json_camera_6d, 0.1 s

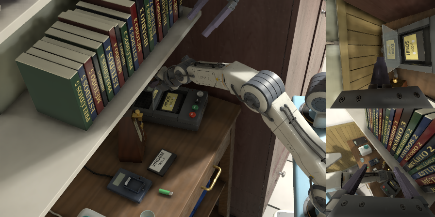R 100 -237 1229, -64 71 29, -42 -64 64, 80. L -39 -86 1578, -47 12 87, 74 60 31, 0. Camera 1257, -8 -67 -74
{"right": {"position": [0.100, -0.237, 1.229], "rotation": [-0.641, -0.286, -0.712, -0.424, -0.642, 0.639], "gripper": 0.080}, "left": {"position": [-0.039, -0.086, 1.578], "rotation": [0.481, -0.794, 0.372, 0.739, 0.595, 0.315], "gripper": 0.000}}

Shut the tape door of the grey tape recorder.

{"right": {"position": [0.100, -0.237, 1.229], "rotation": [-0.641, -0.286, -0.712, -0.424, -0.642, 0.639], "gripper": 0.080}, "left": {"position": [-0.006, -0.070, 1.579], "rotation": [0.460, -0.810, 0.365, 0.789, 0.561, 0.250], "gripper": 0.000}}
